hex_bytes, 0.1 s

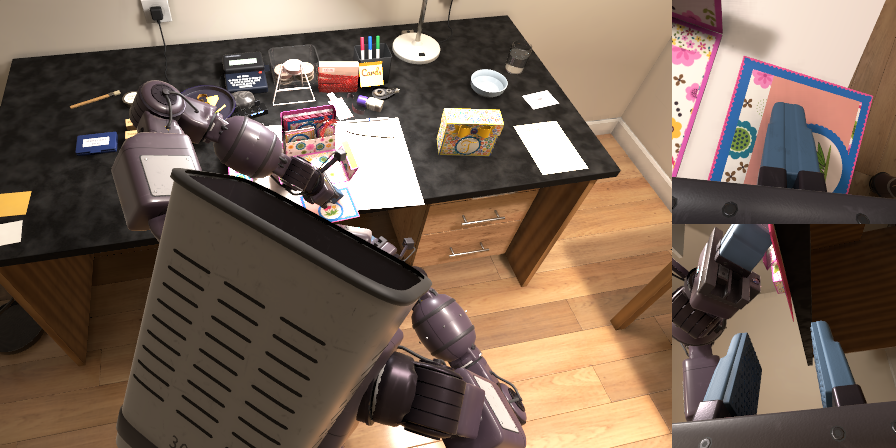R 100 1090 763, -74 0 67, 0 100 0, 40. L 41 1070 896, 58 78 25, 41 -1 -91, 0. Camera 1843, 3 80 60, 100 -4 0

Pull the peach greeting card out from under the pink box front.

80080080080080080092F83B7EF7BD800800800FFF
